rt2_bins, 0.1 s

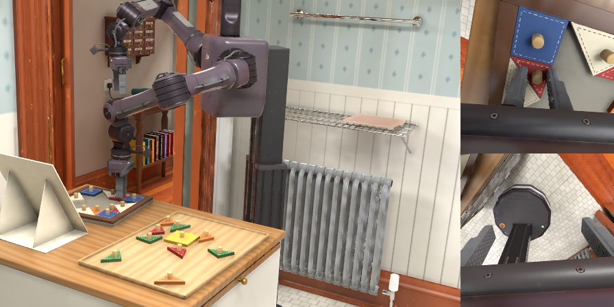R 423 -162 338, -4 4 -100, 10 -99 -4, 110. L 443 140 36, 0 0 -100, 43 90 0, 24. Base. Camera 631 2052 682, -27 -93 -25, -96 27 5

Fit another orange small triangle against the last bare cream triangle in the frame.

0 128 128 128 128 128 128 0 128 129 134 128 128 127 198 128 128 128
